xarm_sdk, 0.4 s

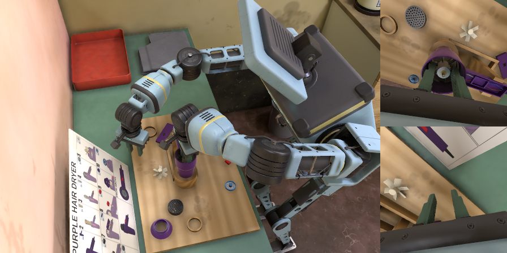R 665 -136 73, 0 -1 -100, 77 -64 1, 31. L 506 8 160, 1 0 -100, 9 -100 0, 32. Base. Camera 711 700 1183, -20 -61 -76, -95 30 0
right.set_servo_cartesian([665.1, -135.6, 73.3, 179.5, 0.6, 50.4])
right.set_gripper_position(239)
left.set_servo_cartesian([505.7, 8.5, 160.1, -179.9, -0.3, 5.4])
left.set_gripper_position(248)
base.move(0.0, 0.0, 0.0)

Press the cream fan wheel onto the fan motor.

right.set_servo_cartesian([664.9, -135.6, 72.9, 179.5, 0.7, 50.4])
left.set_servo_cartesian([506.0, 8.8, 182.1, -179.9, -0.3, 5.4])
base.move(-0.2, 0.0, 0.0)
